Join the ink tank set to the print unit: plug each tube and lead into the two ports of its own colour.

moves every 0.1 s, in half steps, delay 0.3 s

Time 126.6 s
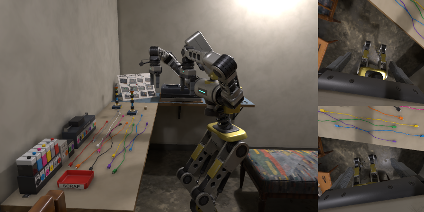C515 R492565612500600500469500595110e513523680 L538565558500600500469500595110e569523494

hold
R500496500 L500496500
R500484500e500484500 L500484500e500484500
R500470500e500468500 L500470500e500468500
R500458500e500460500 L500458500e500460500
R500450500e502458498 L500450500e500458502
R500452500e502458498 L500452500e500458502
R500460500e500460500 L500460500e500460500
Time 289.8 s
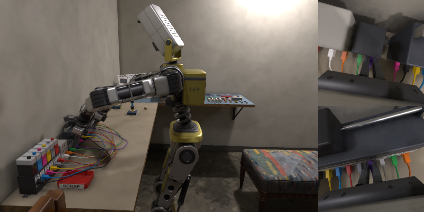C515 R389635603448585504505498600011e464564650 L385635534461592501505501600011e440555476

hold
hold
R502500500500500500510 L502500500500500500510
R500498500 L502498500
R504492501 L502490500
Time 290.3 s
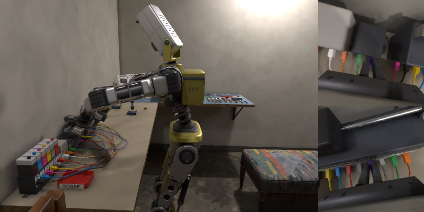C515 R389635603447585503504499600011e464564650 L385635534461592501505500600013e440555476

R510482500 L506482499
R522466498500502498500 L516466499
R532452496499500496500 L526448499
R544440498499500494500e513462526 L538434497500500502500
R552430497501500492500 L550428497
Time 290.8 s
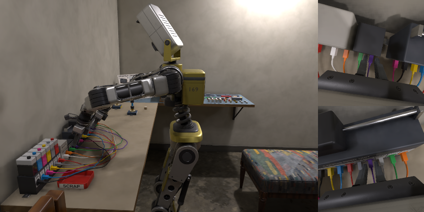C515 R392631602448585504505499600021e465562652 L387631533461592502505500600021e440553474

R560430497500500490500 L564430497500500502500
R562434497498500490500 L575438497501500504500
R559444498498500490500 L570448496
R552454497499500492500 L560458495500498502500
R536468498499500494500 L540470499
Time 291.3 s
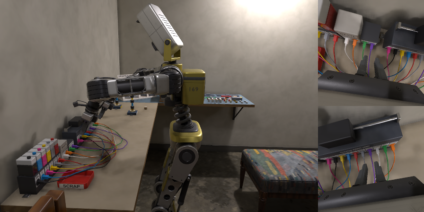C515 R406612602454589503505499600021e470552660 L402612533458591502505500600021e442542464

R520480498 L522482500
R508492501 L510492500
hold
hold
hold
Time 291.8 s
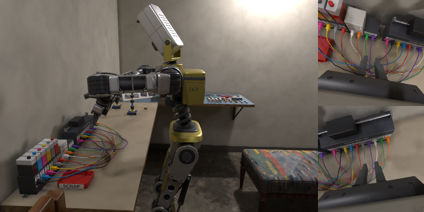C515 R415604601458591502504500600021e474548663 L412604532457590502504500600021e443539461

hold
hold
hold
hold
hold
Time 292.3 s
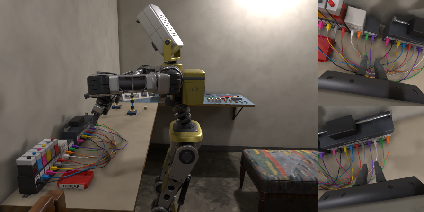C515 R415604602458591502505500600021e474548663 L412604532457590502504500600021e443538461

hold
hold
hold
hold
hold
